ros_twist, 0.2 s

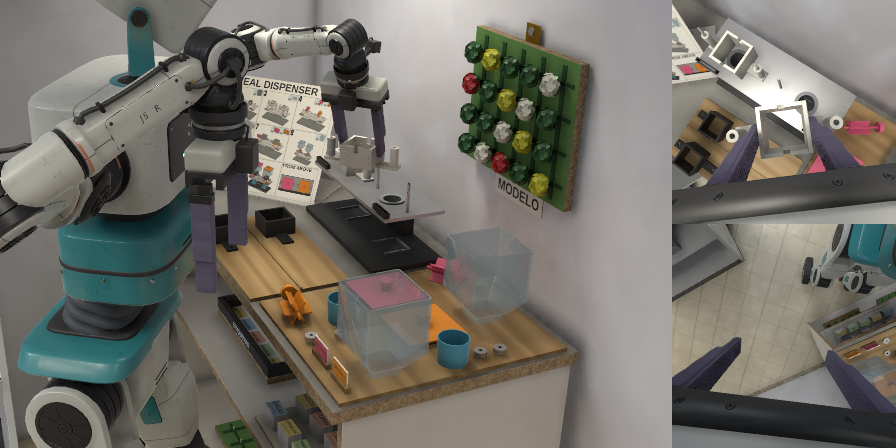R 301 -345 380, 0 0 -100, 0 100 0, 128. L 356 469 259, 9 33 -94, 97 -26 0, 71. Base. Camera 626 -1389 908, -16 90 -40, 98 18 2

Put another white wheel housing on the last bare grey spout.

right_twist: {linear: {x: 0.000, y: 0.000, z: 0.000}, angular: {x: 0.00, y: 0.00, z: 0.00}}
right_gripper: {position: 0.128}
left_twist: {linear: {x: 0.063, y: 0.033, z: 0.007}, angular: {x: 0.00, y: 0.00, z: -0.72}}
left_gripper: {position: 0.061}
cmd_vel: {linear: {x: 0.000, y: 0.000}, angular: {z: 0.00}}
